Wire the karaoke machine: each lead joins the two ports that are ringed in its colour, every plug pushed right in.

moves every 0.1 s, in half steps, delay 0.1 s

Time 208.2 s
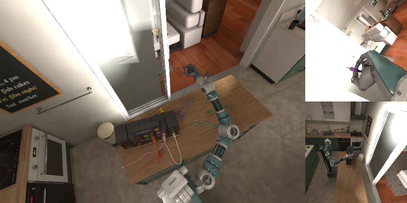C558 R530696436407496537537500593001t518534606i519555609m506545563r489543556l478542551e595744332

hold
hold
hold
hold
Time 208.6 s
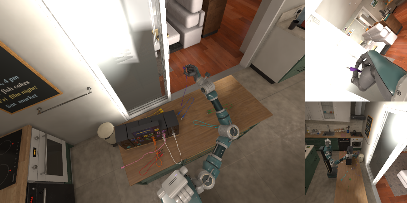C558 R530696436407496537537500593001t518534606i519555609m506545563r489543556l478542551e595744332

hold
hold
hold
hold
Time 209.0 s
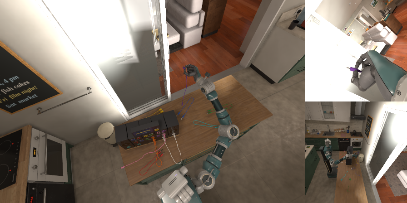C558 R530696436407496537537500593001t518534606i519555609m506545563r489543556l478542551e595744332

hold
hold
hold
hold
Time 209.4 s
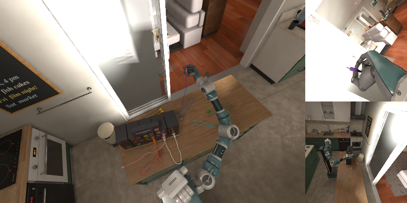C558 R530696436407496537537500593001t518534606i519555609m506545563r489543556l478542551e595744332

B496503498
B489508494
B479515489
B470522484
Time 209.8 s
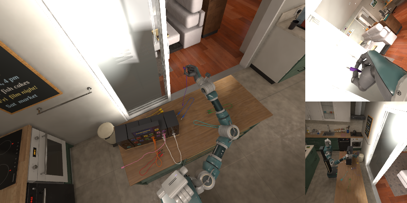C558 R531696435408496538538501593001t518534606i519555609m506545563r489543556l478542551e595744329

B462529480
B456534477
B451538474
B447540472
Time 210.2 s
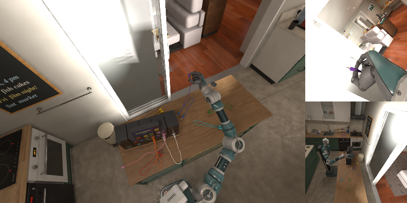C558 R538695415410496543543500590001t518534606i519555609m506545563r489543556l478542551e596743307

B444542471
B443543470
B444543470
B446542471
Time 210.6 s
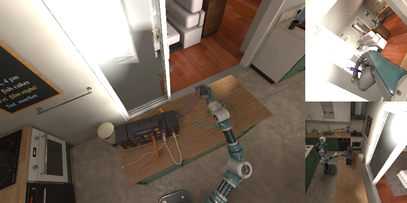C558 R546696385414496550550500587001t518534606i519555609m506545563r489543556l478542551e595744273

B450539473
B454535476
B460530479
B467525483
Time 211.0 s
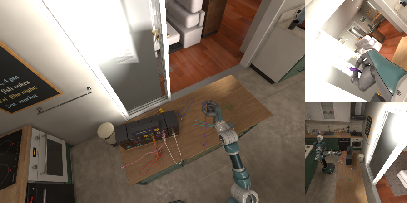C558 R551695356418496557557500582001t518534606i519555609m506545563r489543556l478542551e591744241

B475519486
B484512491
hold
hold
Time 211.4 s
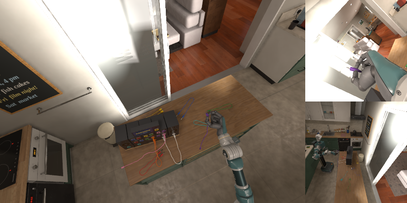C558 R552695341420496560560500580001t518534606i519555609m506545563r489543556l478542551e588744224

hold
B499501500
R491492491
R491490491
